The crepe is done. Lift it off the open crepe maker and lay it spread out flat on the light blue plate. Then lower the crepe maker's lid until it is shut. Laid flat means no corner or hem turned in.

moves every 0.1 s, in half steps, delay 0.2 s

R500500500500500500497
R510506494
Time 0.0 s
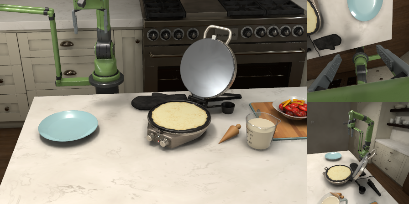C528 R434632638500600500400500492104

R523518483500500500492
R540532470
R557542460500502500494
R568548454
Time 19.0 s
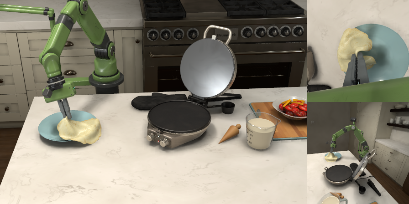C528 R416701577529591469404529494003

R492510492490502491500
R495504495
hold
hold
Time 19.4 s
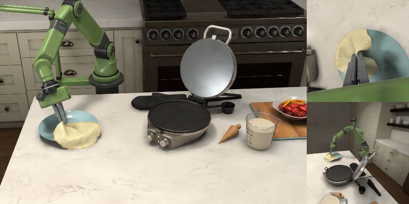C528 R414703575534586462406534493003

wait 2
R499508504503500503500
R496518507508500508500
R495526511513500513500
R492530515516502518500
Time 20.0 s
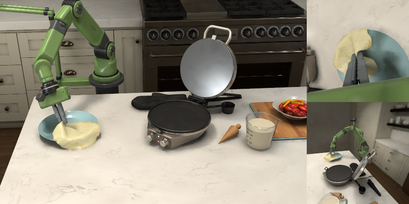C528 R413704576532587463406532494003

R492526519520506521500
R493520523523508524500
R492510527523508524500
R491502531524510522500
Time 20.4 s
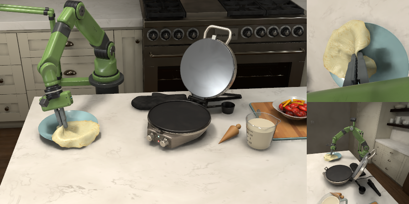C528 R412710579519595475402519500003

R491498529523512524500
R490498526523512526500
R485500519520510529500
R482502514515508532500
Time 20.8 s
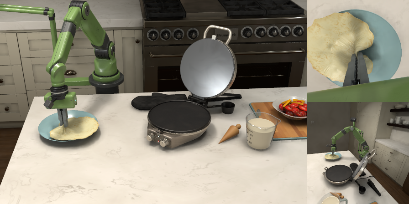C528 R410711585503599489400503508003

R481500510513506534500
R482498506511506533500
R483500504509504533500
R483500504509504531500
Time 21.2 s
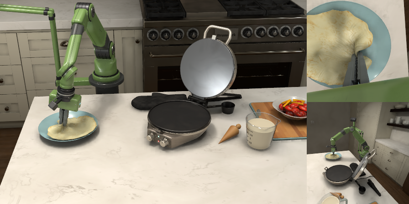C528 R406711588476597503404476514003

R485498503508504527500
R489498504506504520500
R493498503503502513500
R495500503502500509500
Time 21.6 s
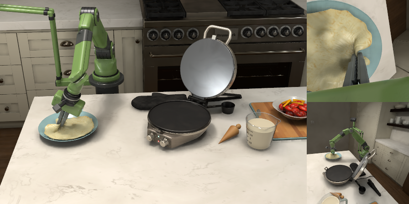C528 R403710589456589510412455515003

R498500501501500504500
hold
hold
R502496499500500500513
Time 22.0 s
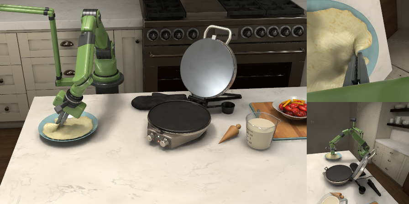C528 R402710589451587511415450515003

R502492499500500500527
R502490499
R502490500500500500532
R504488501
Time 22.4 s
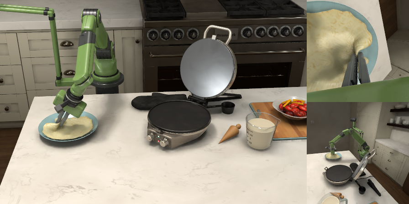C528 R402709589451587511415450515017

R504486499500500500509
R509482496499494498500
R514476493496490493503
R523464489491484488500
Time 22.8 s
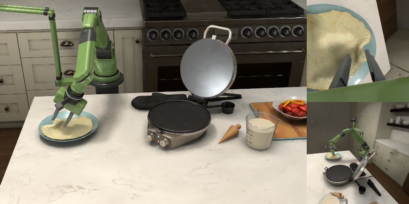C528 R404706589452587510414451513039

R529456488487480485500
R529458488489480487500
R523468491492486490500
R511482496495492495500
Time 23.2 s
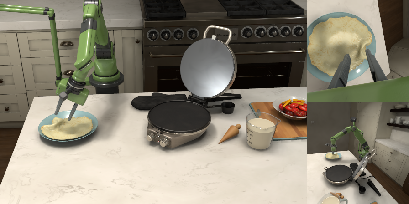C528 R409697586460592497408460505042

R502494499499498498503
R500500500500500500503
R500502500500500500503
hold
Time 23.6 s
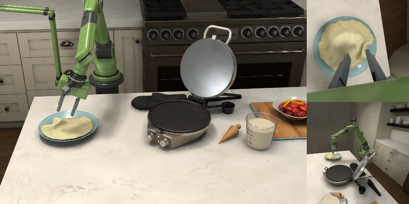C528 R411695586462592494407462503042

R500500500
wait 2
R498504501499502494500
R495508503501504488500
R493514503500508482500
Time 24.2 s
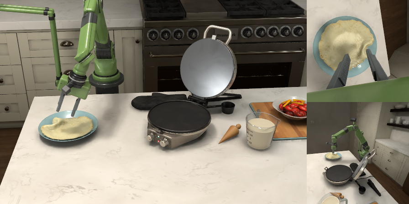C528 R411695586464593494407464503045

R491520504500512475500
R488522505501512471500
R488522505501514469500
R488522505499514469500
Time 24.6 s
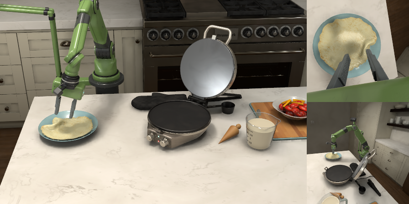C528 R409699587480598496402481510045

R490522506499514469500
R491520504499512471500
R491522502500510473500
R493526503500508482500
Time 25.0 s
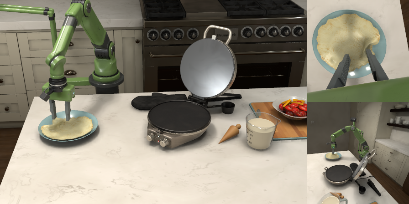C528 R407704588503600497402504520045

R495528503501506488500
R498524501
R498522500
R500520500
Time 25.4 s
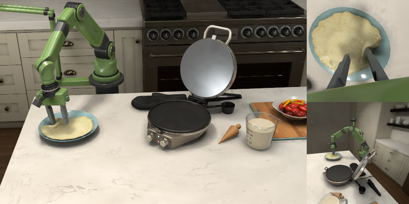C528 R405709588514599497404514525045

R502518500
hold
hold
R495504503
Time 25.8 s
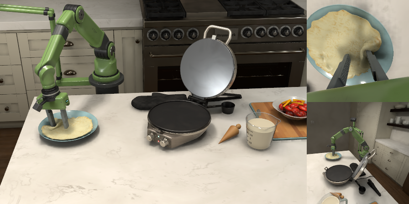C528 R406712588513599497404513525045

R491502504
R489500504
R489498504
R489496504
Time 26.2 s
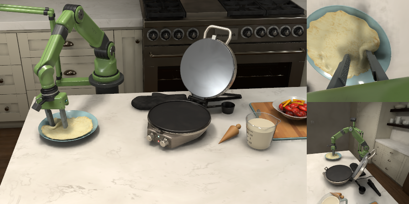C528 R404712589513599497404513525045

R489494502
R487492501
R489492504
R491492504
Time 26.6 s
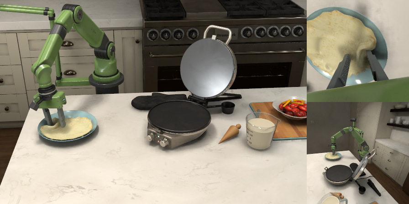C528 R402711589513599497404514525045

R491494502
R494496501
hold
hold
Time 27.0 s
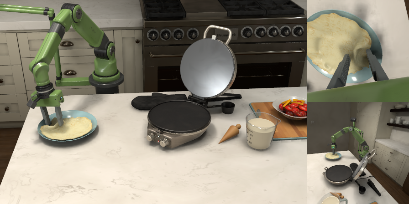C528 R400710590513599497404514525045

R500484502501506506494
R499470506504512511484
R497470512506518518500
R496480516510522521476
R496494518513526522500
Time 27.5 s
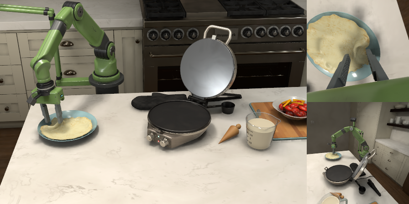C528 R400706591507600498405508531040

R498504518513528522489
R497508520513528524500
R497508520513526524493
R498508518511526521500
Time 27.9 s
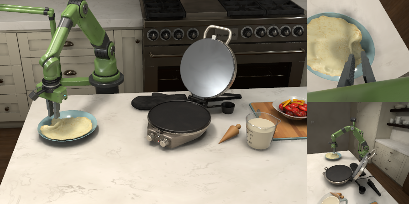C528 R399705595491599507413489549011

R498512518510524517495
R497518514509516512500
R498522510504508507500
R499524506501504502500
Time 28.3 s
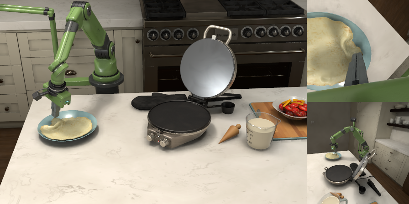C528 R398707599479596518426472562000

R500524502
R498522501
R498518501
R500512502
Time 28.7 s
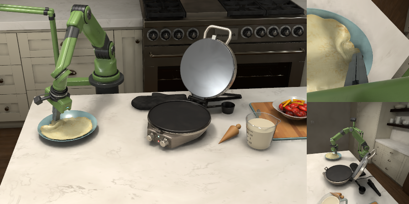C528 R398712600477595520429469563000

hold
hold
hold
R495500503
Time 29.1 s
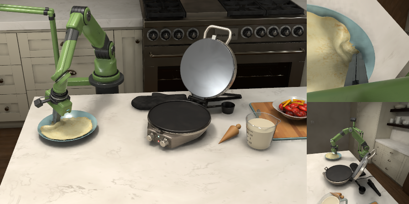C528 R398714600477595520429470563000

R493498504
R492498506
R492498508
R492498508
R490498508
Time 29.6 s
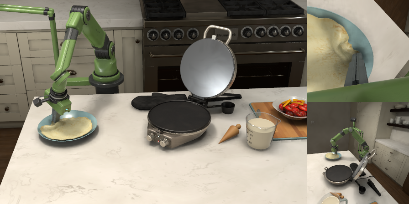C528 R397713601477595520429470563000

R490498508
R489498510
R489498510
R492498508
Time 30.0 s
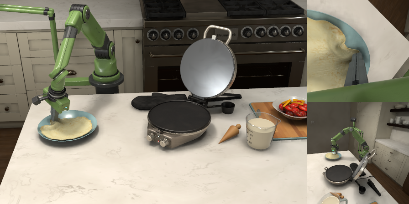C528 R395712602477595520429470563000

R494500507
hold
hold
R498504501
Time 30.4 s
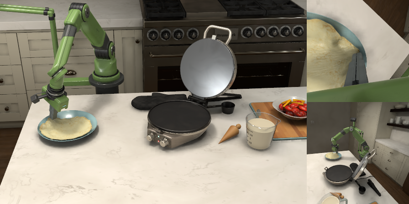C528 R394711603477595520429470563000

R498500501
R502484500500498500500
R504466499500496500510
R515458497497486495500
R521458497494474492520
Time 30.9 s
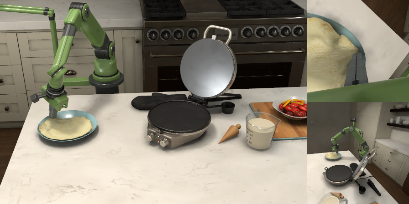C528 R394709603477595520428470562000

R525462498492470490500
R528466496491468488512
R530466497491468488500
R527466498492468490512
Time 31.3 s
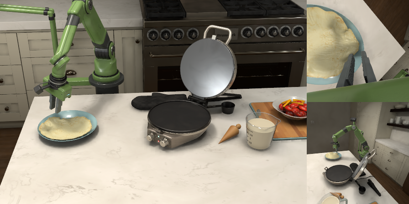C528 R398701603479597512418476551020

R527468498492468490500
R527470498492470490507
R523474499494476492500
R515482499495484495500
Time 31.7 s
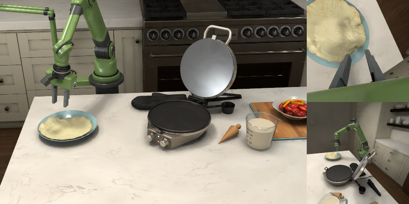C528 R405693602487599500405487528041

R508492500499492496500
R502496500
R500500500500500500500
hold
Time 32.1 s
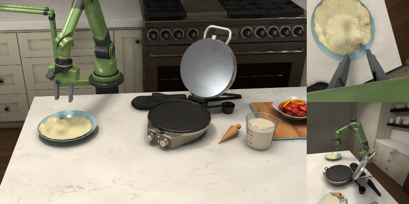C528 R408690602490599496402491518044

R500500500
R500500500500502500494
R506510501505504497500
R514522503510506494482
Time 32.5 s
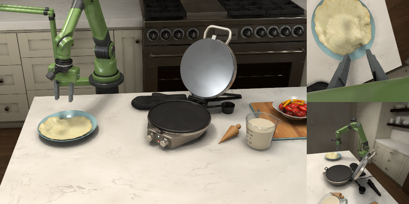C528 R408690602490599496402491519044

R521534505517510490500
R527544508522514487484
R531548509526518488500
R535550508526518486487
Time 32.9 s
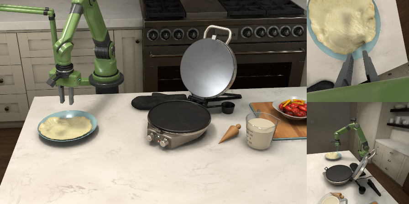C528 R412697603498600508403496525019

R531550507524516487500
R527548508519514488494
R517542506512510491500
R509536504507504496500
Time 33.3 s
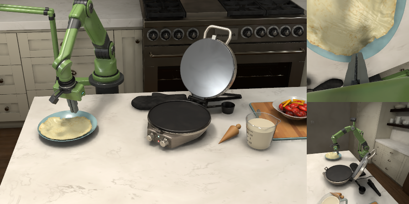C528 R419708605509596526407499536000

R504528501
R502520500
R500510500
hold
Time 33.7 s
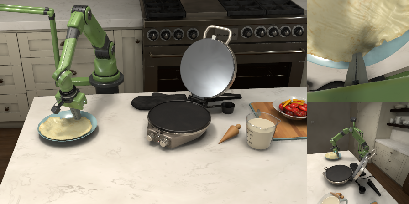C528 R420714605512595529408500538000

hold
R503500505
R504498509
R505496512
R505496512
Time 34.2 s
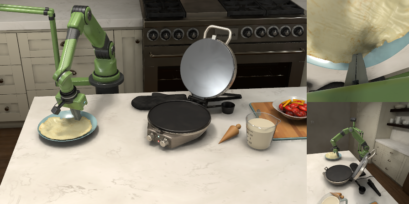C528 R421714606512595528408500538000

R505496512
R505498512
R505498512
R506496510
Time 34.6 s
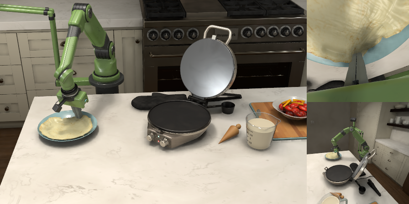C528 R422712608512595528408500538000

R506490508
R503480505500500500510
R502464499494496501509
R504450493489490504522
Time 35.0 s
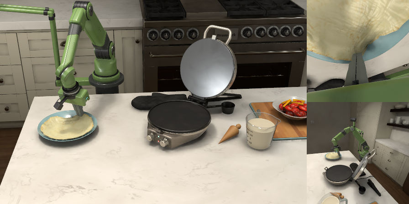C528 R423710609512595528408500538000

R507446489482482506500
R509448488476478507536
R510450486474476506500
R511454486474476506530
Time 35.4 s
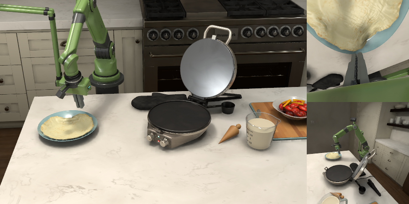C528 R424699607505598517404501527015

R509462488478482505500
R506472491485486503500
R503486495493492503500
R502496499
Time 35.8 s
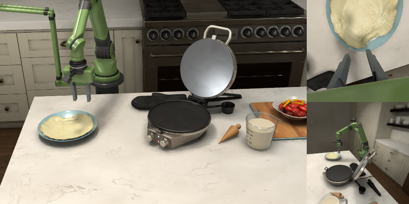C528 R426690605500600501401500512045

hold
hold
R488512499496494499504
R474524496494488499513
R463536493492482500500
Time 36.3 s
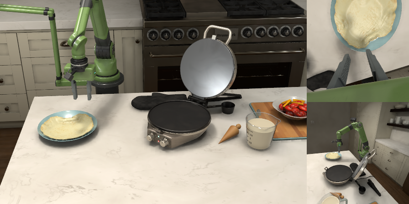C528 R426690604500600500401500511045

R457546492490476500514
R452552493488472499500
R452550493488472499506
R463546493490478500500
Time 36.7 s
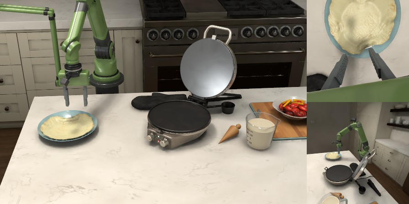C528 R417699603501600493400501495066

R474538496492486500500
R486528499
R494520499500498502500
R500510500
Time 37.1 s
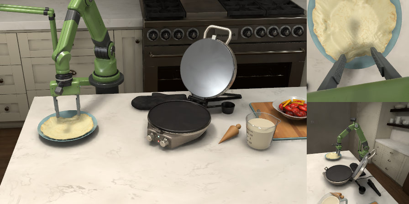C528 R411707602503599487402501481070

R500502500500500500500
hold
hold
R500502500
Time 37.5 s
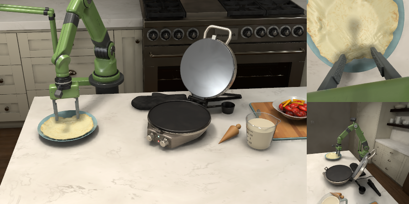C528 R410710602503599486402500480070

R500504500500500500506
hold
R500502500500500500510
R500500498
R500502500502500499507
hold
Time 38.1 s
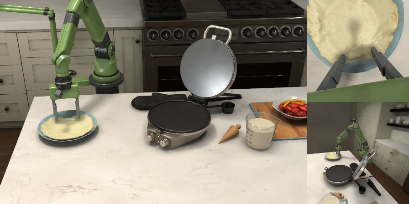C528 R410710601502599486402499480078

R500504500500500498506
hold
R500504502502502500506
R500504500
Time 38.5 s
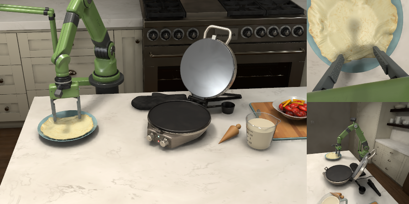C528 R410709601503599486402500480087

R500504500502500499506
R500504500
R500504500500500500506
R502504500
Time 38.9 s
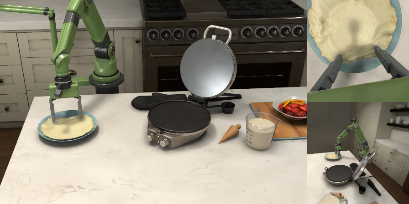C528 R410709600503599486402500480094

R502504500502502499506
R502504499
R500504498
hold
